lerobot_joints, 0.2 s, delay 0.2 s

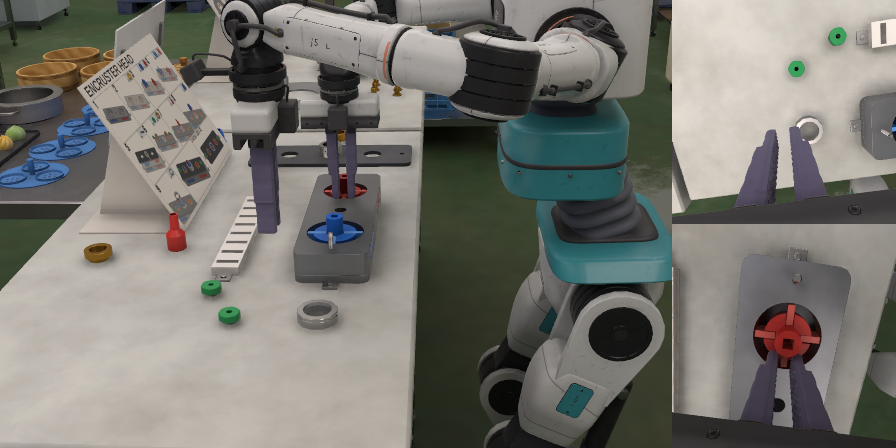R joints 85 11 -87 96 -94 92 -5, 403 19 62, 0 0 -100, -100 1 0, 15. L joints 114 66 -104 93 100 -97 26, 461 400 174, 0 0 -100, 0 -100 0, 15. Torso joints 361. Base. Camera 249 1441 633, 11 -91 -41, -99 -10 -4
{"right_j1.pos": 85.2, "right_j2.pos": 10.6, "right_j3.pos": -87.3, "right_j4.pos": 95.7, "right_j5.pos": -94.3, "right_j6.pos": 92.3, "right_j7.pos": -4.6, "right_grip.pos": 11, "left_j1.pos": 114.1, "left_j2.pos": 65.5, "left_j3.pos": -104.3, "left_j4.pos": 92.7, "left_j5.pos": 100.0, "left_j6.pos": -97.1, "left_j7.pos": 26.3, "left_grip.pos": 12, "t1.pos": 361.1, "forward.pos": 0.0, "left.pos": 0.0, "turn_left.pos": 0.0}

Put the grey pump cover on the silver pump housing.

{"right_j1.pos": 87.9, "right_j2.pos": 12.2, "right_j3.pos": -84.8, "right_j4.pos": 97.0, "right_j5.pos": -91.4, "right_j6.pos": 94.9, "right_j7.pos": -5.0, "right_grip.pos": 43, "left_j1.pos": 114.1, "left_j2.pos": 65.5, "left_j3.pos": -104.3, "left_j4.pos": 92.7, "left_j5.pos": 100.0, "left_j6.pos": -97.1, "left_j7.pos": 26.3, "left_grip.pos": 12, "t1.pos": 361.1, "forward.pos": 0.0, "left.pos": 0.1, "turn_left.pos": 0.0}
